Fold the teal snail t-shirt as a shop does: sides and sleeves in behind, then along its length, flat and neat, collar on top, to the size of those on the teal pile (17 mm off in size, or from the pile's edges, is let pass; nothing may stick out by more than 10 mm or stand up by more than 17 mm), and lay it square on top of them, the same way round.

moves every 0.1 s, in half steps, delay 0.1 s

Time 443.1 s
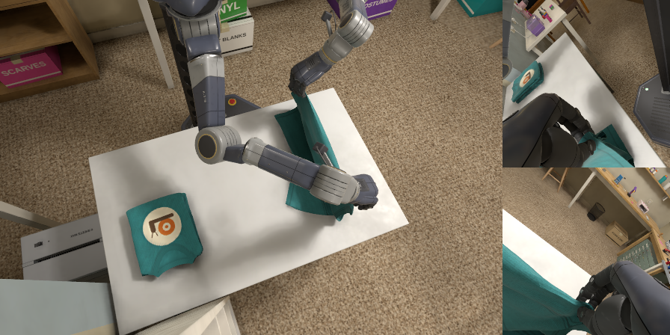C568 R572693307508600496595494531000t515544622i523556625m504556625r488551621l472553609e482670332 L543693396507600502595492531000t515457622i520442625m504443624r487447622l473445609e586666469

R487508499501500494500 L487510499503500491500
R486508497503500493500 L486508497503500491500
R486510497503500493500 L486510497502500492500
R486510497503500493500 L484512498502500492500
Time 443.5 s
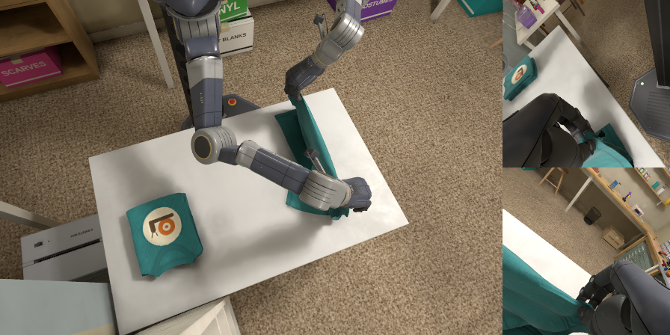C568 R570696305512599498595489531000t515544622i523556625m504556625r488551621l472553609e479673334 L541695395514599505594485531000t515457622i520442625m504443624r487447622l473445609e585665466

R484510498502500492500 L483512499503500491500
R484510498502500492500 L483510497504500488500
R484512498503500493500 L483512497502500489500
R483514497503500493500 L483514497502500489500
